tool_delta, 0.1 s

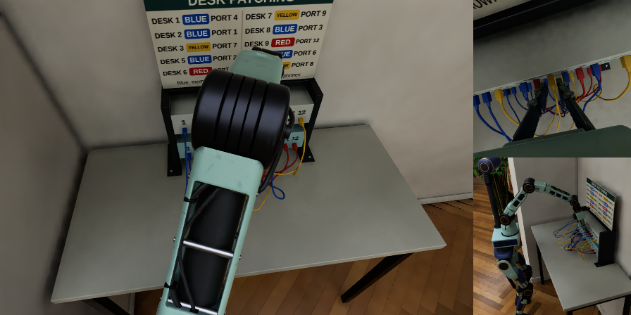R 52 603 633, -4 95 32, 99 0 14, 24. Base. Camera 820, 1 77 64, 100 -2 0

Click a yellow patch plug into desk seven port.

R499500495500500500500 B500500500
